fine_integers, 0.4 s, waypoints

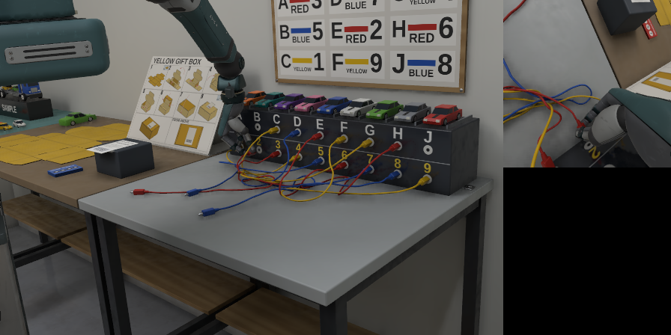R 571 381 36, 45 -41 -79, -49 63 -60, 0, tips 16 36 125, 16 58 127, 7 45 62. Base. Camera -28 -909 407, 41 87 -28, 89 -44 -7
57073,38119,3604,-9353,25578,-8168,23,1615,3649,12476,1559,5799,12665,665,4545,6215,0,0,0

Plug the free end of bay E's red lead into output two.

57122,38112,3626,-7682,25631,-7599,0,1773,5136,11982,1864,4271,12163,662,4547,6206,-4,1,-1
